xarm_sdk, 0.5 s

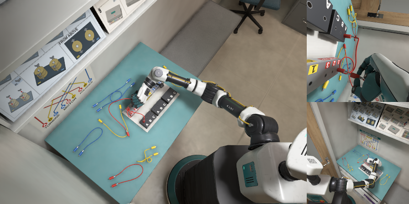R 567 -427 112, 84 13 -53, -11 99 8, 1, tips 18 34 106, 18 57 108, 7 44 65, -10 42 58, -22 41 53. Base. Camera 497 86 1272, -5 -41 -91, -100 0 5
arm.set_servo_cartesian([567.3, -427.2, 112.2, 171.4, 57.5, 178.9])
arm.set_gripper_position(12)
arm.move_thumb(17.8, 34.1, 106.3)
arm.move_index(18.5, 56.9, 107.8)
arm.move_middle(6.7, 44.0, 65.3)
arm.move_ring(-9.7, 41.8, 58.2)
arm.move_little(-21.7, 41.1, 52.9)
base.move(0.0, 0.0, 0.0)

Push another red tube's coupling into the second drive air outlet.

arm.set_servo_cartesian([568.2, -427.9, 110.1, 172.2, 58.6, 179.4])
arm.set_gripper_position(0)
arm.move_thumb(17.8, 37.1, 105.3)
arm.move_index(18.5, 54.0, 106.7)
arm.move_middle(6.7, 44.2, 65.8)
arm.move_ring(-10.3, 41.5, 58.7)
arm.move_little(-20.8, 40.5, 53.5)
base.move(0.1, 0.0, 0.0)
